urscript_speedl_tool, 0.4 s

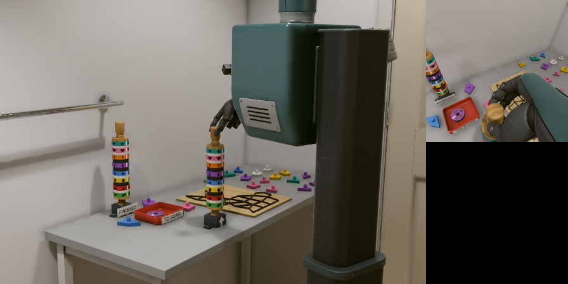R 10 260 1592, -55 83 -5, -9 0 100, 21, tips 12 30 124, 25 64 125, 5 67 126, -10 43 56, -22 42 51. Base. Camera 557, 0 18 98, 100 0 0

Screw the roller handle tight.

speedl(in_tool([0.003, -0.001, -0.001, -0.49, 0.01, 0.72]), a=5)
rq_move(241)
set_thumb([0.004, 0.002, 0.000])
set_index([-0.002, -0.002, 0.000])
set_middle([0.000, 0.000, 0.000])
set_ring([0.000, 0.000, 0.000])
set_little([0.000, 0.000, 0.000])
set_base([0.000, 0.000, 0.002])
